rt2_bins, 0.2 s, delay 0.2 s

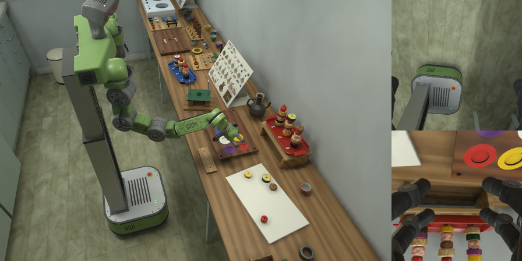R 613 -359 1017, 56 8 -82, -13 99 0, 51, tips 18 -34 147, 18 34 147, -18 33 146, -18 -33 147. L 95 750 1008, 0 0 -100, 100 10 0, 126, tips 18 74 147, 18 -74 147, -18 -74 147, -18 74 147. Base. Camera 103 -1303 2141, 20 68 -71, 96 -28 0

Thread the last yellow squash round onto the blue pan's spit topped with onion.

0 134 91 105 128 128 128 152 128 128 128 128 128 128 128 128 128 128 128 128 128 128 128 128 128 128 0 128 128 128 128 128 128 128 128 128 128 128 128 128 128 128
